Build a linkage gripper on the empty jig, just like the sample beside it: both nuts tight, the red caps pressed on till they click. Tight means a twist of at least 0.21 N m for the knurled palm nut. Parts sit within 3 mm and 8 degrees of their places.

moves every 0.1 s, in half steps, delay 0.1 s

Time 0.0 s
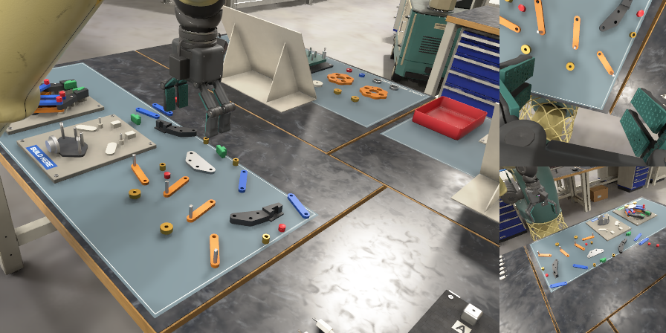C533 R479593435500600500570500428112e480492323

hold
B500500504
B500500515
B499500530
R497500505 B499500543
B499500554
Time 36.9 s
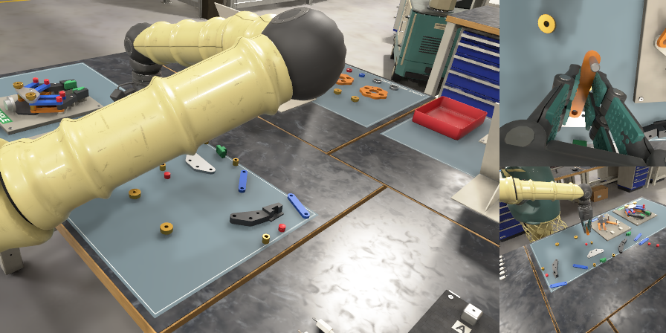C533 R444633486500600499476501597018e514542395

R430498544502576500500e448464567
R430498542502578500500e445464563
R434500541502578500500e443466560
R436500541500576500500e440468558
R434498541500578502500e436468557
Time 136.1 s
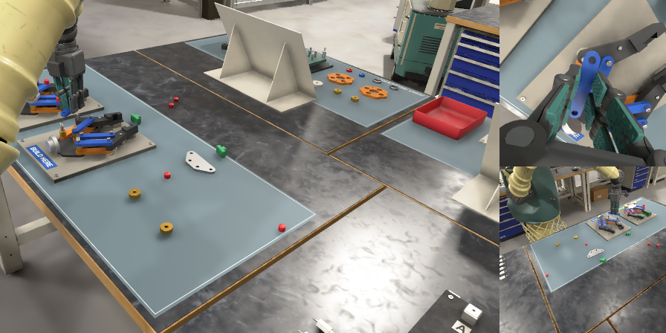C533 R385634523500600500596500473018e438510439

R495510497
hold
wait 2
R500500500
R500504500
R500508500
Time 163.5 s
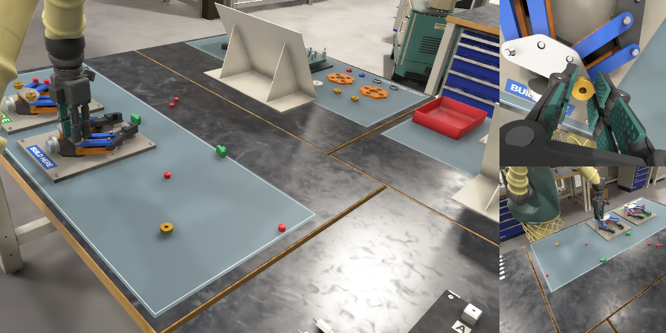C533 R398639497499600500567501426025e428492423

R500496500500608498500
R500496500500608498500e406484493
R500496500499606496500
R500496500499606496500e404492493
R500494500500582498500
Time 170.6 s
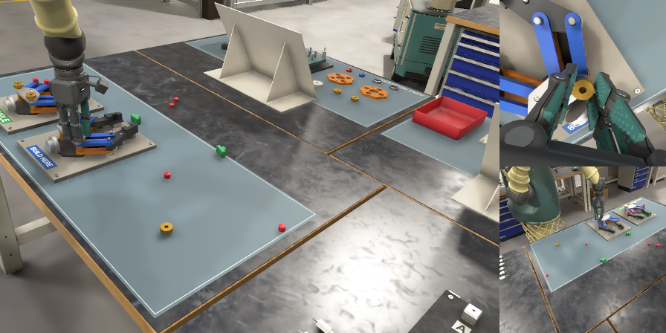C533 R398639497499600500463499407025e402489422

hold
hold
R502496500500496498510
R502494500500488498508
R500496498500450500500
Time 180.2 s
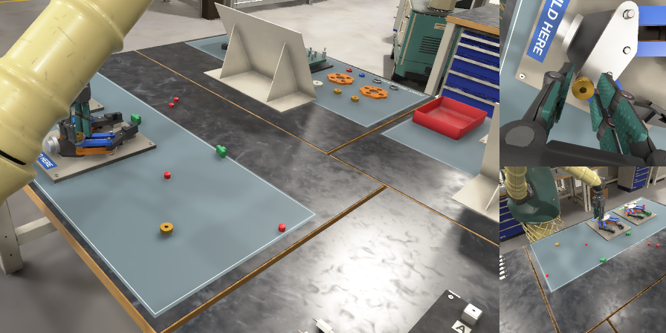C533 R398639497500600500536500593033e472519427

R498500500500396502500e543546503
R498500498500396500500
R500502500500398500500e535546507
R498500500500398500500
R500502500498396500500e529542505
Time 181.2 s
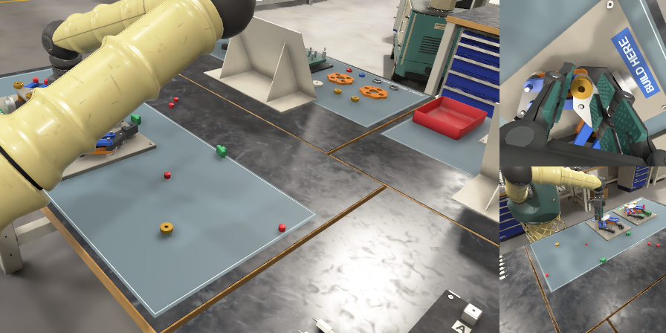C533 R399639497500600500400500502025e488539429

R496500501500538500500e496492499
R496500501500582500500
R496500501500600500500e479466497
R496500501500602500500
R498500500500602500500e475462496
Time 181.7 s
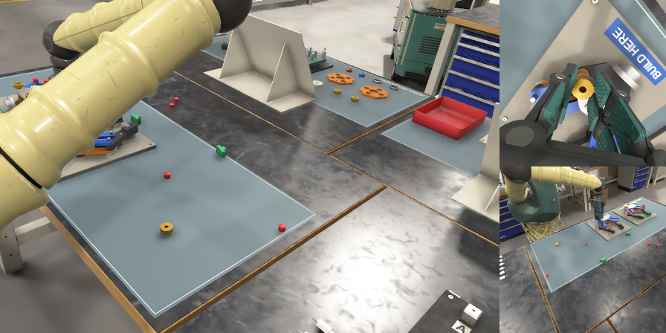C533 R399639497500600500416500554025e484533428

R498500498502604500500e473462496
R498500498502604500500
R498500500500602500500e465458495
R498500500500602498500
R498500500500602498500e459456496
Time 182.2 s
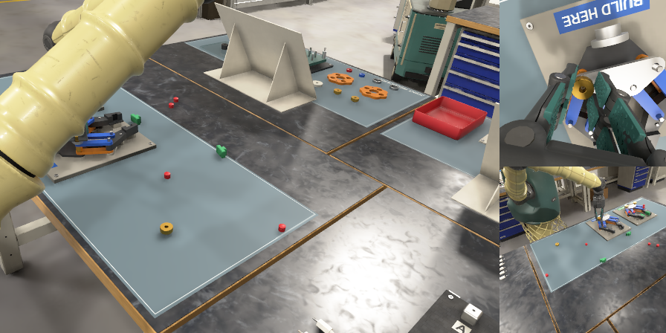C533 R399639497500600500487500599025e478524427

R498500500500602500500
R498500500500602500500e451454496
R498500498500602498500
R498500498500600498500e440452493
R498500498500600498500
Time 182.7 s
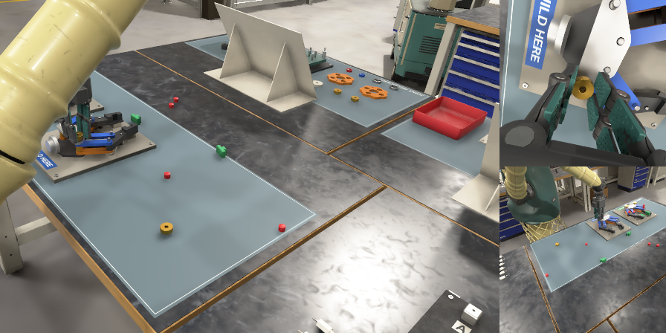C533 R398639497500600500581500559025e462509426

R500498498500600498500e432454495
R500498498500602498500
R500498498500602498500e422456494
R500498500500600498500
R500498500500596498500
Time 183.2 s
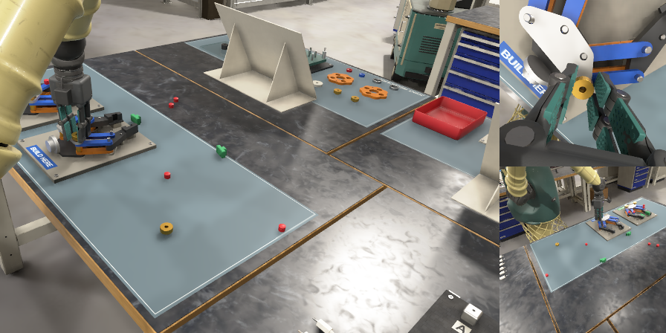C533 R398639497499600500597501476025e447499424

R500498500500584498500e426472494
R500498500500568498500
R500498500500562498500e443482497
R500498500500560498500
R500498500500560498500
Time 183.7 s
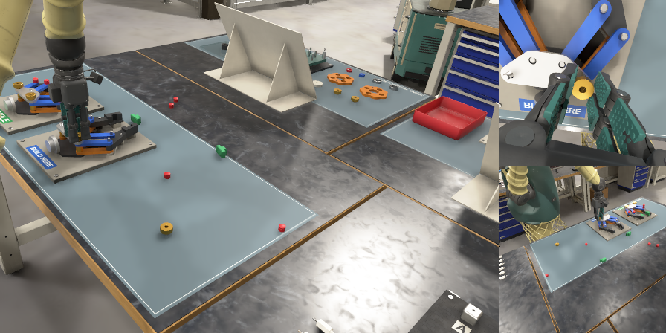C533 R398639497499600500548501413025e426492423

R500498500500556498500e449488496
R500498500500536498500
hold
hold
R500498500500502500510
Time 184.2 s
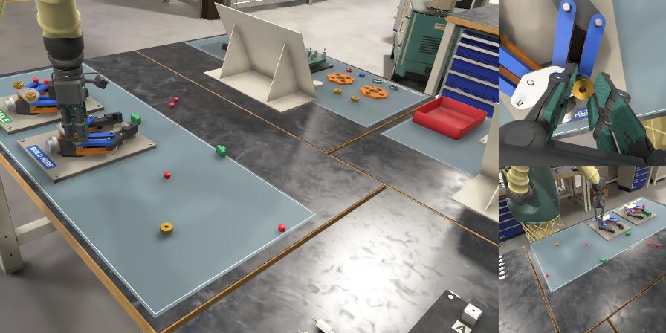C533 R398639497500600500519500402025e419490422

R500496500500502500507
hold
hold
hold
hold
hold
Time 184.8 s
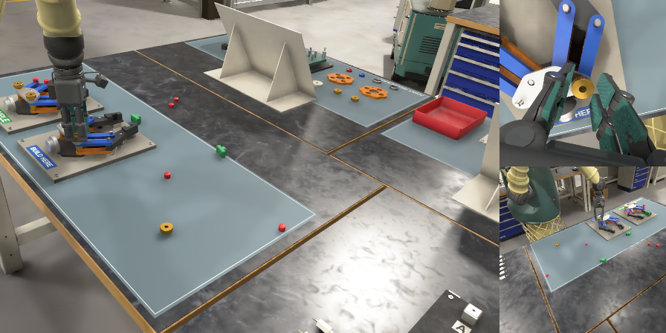C533 R398639497500600500518500402032e419490422

hold
R500504500
hold
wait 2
R505480493
R512464486500496500518
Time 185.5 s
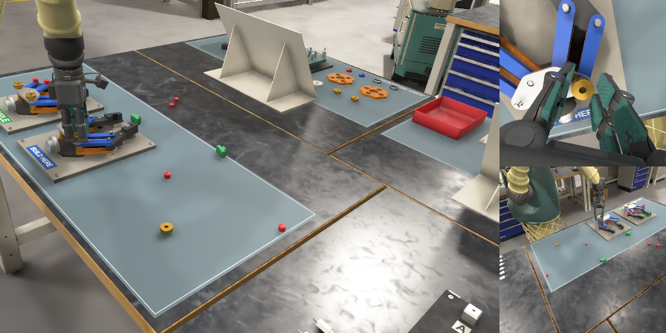C533 R398639497500600500518500402032e419489421

R533464466500482500500e544478457
R554476447500466500500e571480450
R567488437500448500500e591486447
R570498430498434500500e603496447
R570500430498430498500e608504442
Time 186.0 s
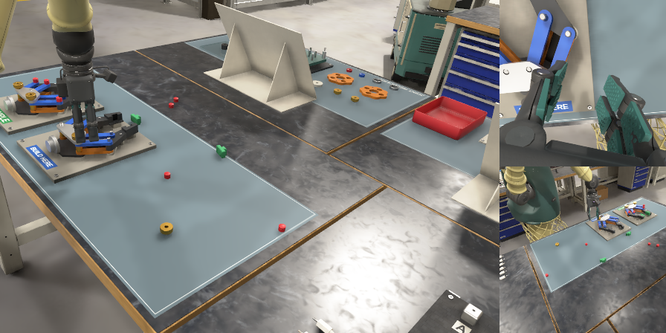C533 R409632486500600501542501409050e434485410

R572500430498428498500e610508438
R572500428498426500500e611514432
R570500430500428500500e610518426
R570500430500428498500e609526420
R572500428498428498500
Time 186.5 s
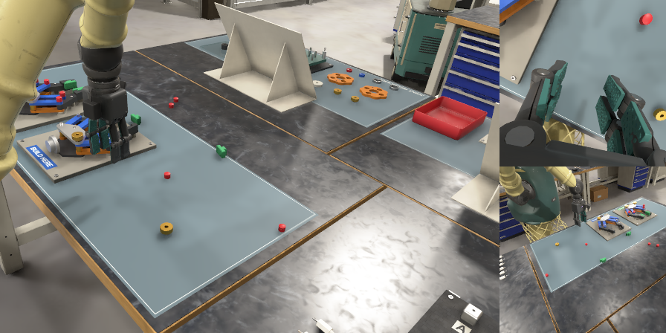C533 R431633465500600501593501463050e471490387

R572502428498428498500
R572506430498428498500
R570512432498428498500e598558405
R570518432498428498500
R572522430498436498500
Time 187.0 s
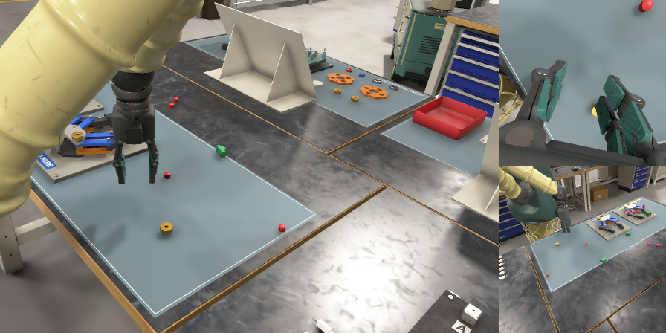C533 R449634447500600501597500525050e493500365

R566524433500448498500e564560403
R550520447500466498500
R535514466498486498500
R518506485498496498500
hold
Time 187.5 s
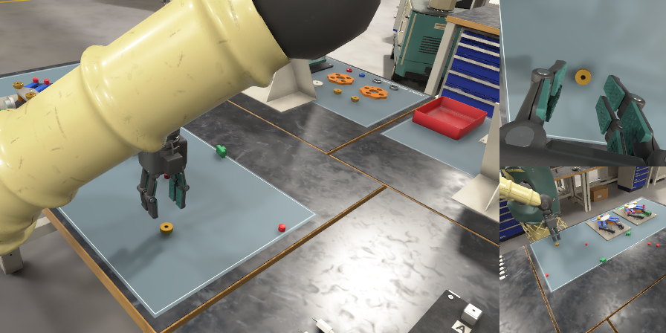C533 R465640432499600501579500562050e509515342

R500500498
hold
hold
hold
R500518502500500500492
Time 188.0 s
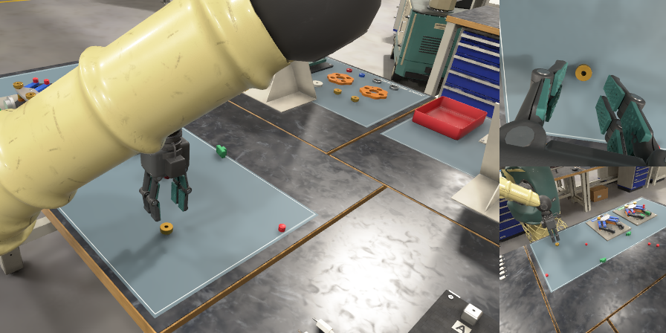C533 R465640431500600500579500562050e508514342

R500540502e509512529
R500552502e510518539
R500552500e508516539
R500540500e507512531
R498526500e505508519
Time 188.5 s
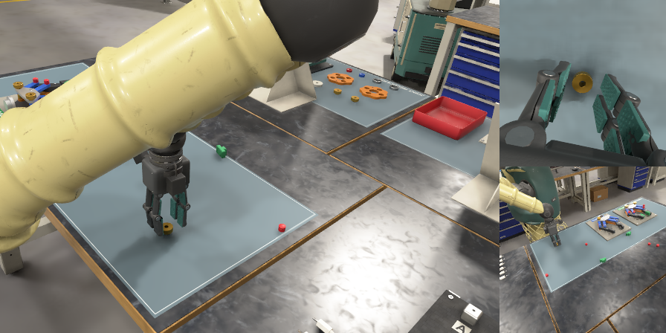C533 R465652432500600500579500562042e511518351

R498512500e502504510
Re500502502
hold
R500500500500500500460
R500500500500500500460
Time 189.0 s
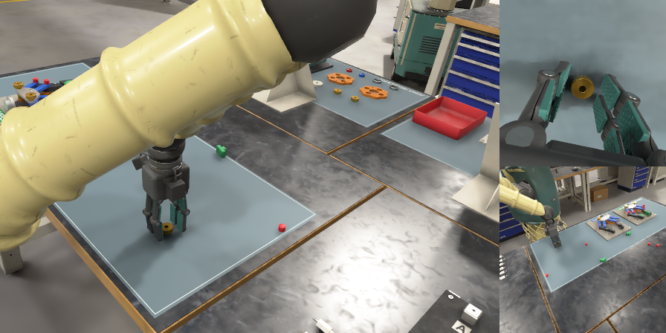C533 R465654432500600500579500562040e511518353

R500500500500500500460
hold
hold
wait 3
R498472500
R498442500e487482459
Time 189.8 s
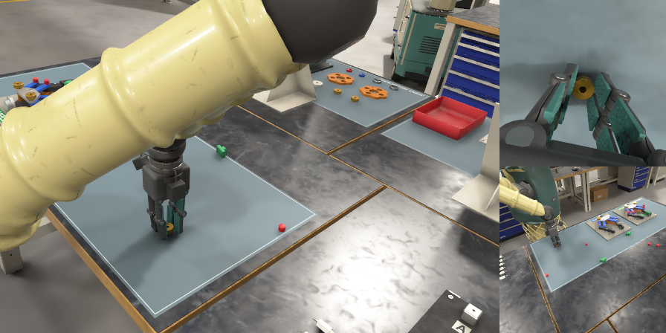C533 R465652432500600500579500562025e510517351

R492422503500496498500e487482454
R486418512498490498500e486482466
R469432533498476500500
R450452553498460500500
R437474565500444500500
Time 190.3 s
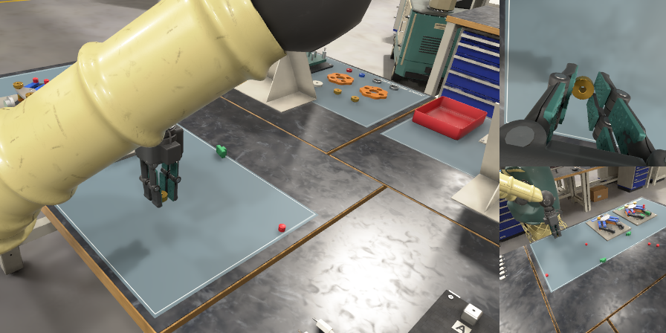C533 R459633438501600500566500575025e506512349

R430490570500430502500e494502592
R428498572500424502500e496510600
R426500572500424502500e488510601
R424500573501424504500e483512598
R424500573501424504500e481514596
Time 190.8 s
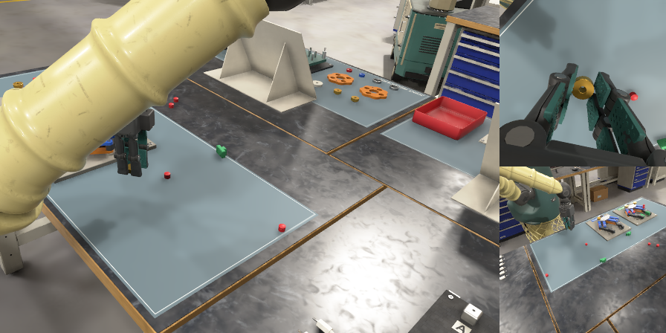C533 R439632457501600499503501600025e502512376

R426502572502424502500e477518595
R426502572502424502500
R426502572500422502500
R426502572500422502500
R424502573500424502500e471532588
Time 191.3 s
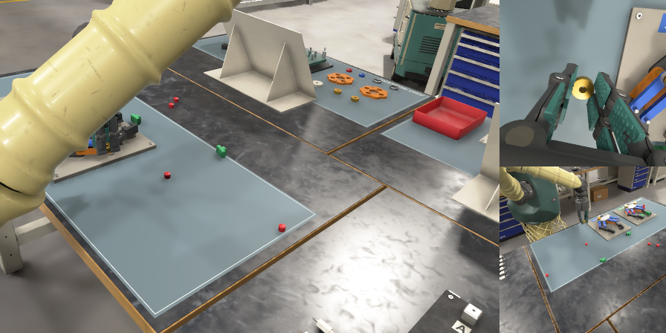C533 R420632477501600499435501576025e493517402

R424502573500424502500
R426502572500424502500
R426502572502424502500
R424502571502424502500e462540577
R424502573500426502500e460544577
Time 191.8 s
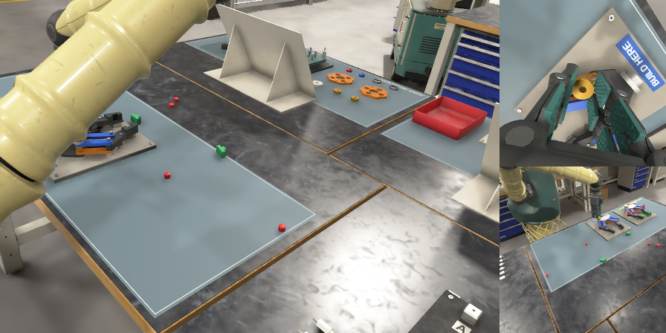C533 R399631497501600500401501514025e482526425

R423502577500436502500e449540575
R423504575500450502500e440534570
R438512556502470502500e450526555
R461518535502488502500e467520536
R484514517e486512516
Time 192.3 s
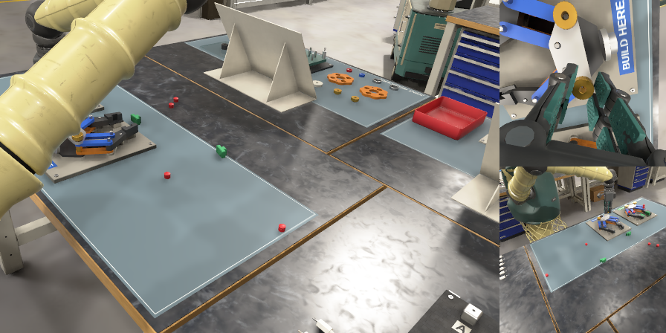C533 R383633513500600499403500476025e470533440

R497508505e497506505
Re500502502
hold
hold
hold
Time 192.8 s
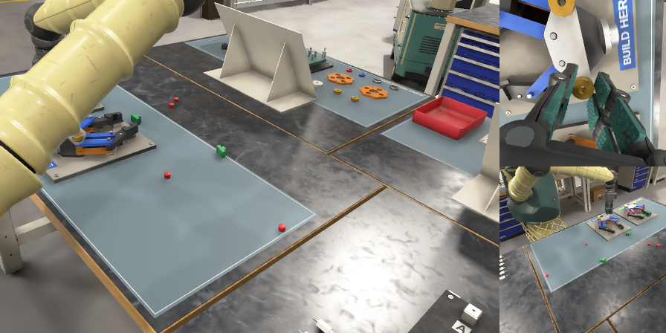C533 R382635514500600500403500476025e468535442

R500502500
R500506498
R500510498
R500510498
R500510500
R500510500
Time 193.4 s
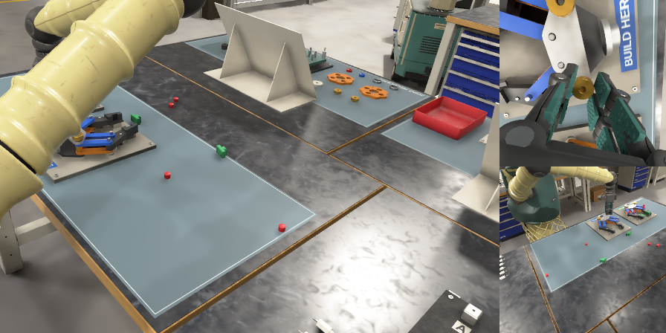C533 R382637514500600500403500476025e468535443

R500508500
hold
hold
R500504498500546500500
R500504498500592500500e473468496
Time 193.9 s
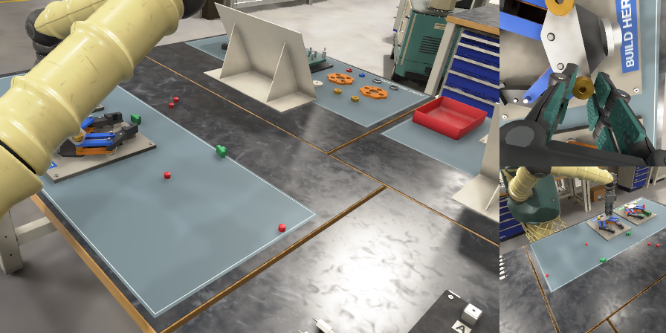C533 R382638514499600500401499490025e467534442

R500504498500606498500
R500504500500608498500e463458494
R500504500500610498500
R500504500500608498500
R500504500500608498500e450454492
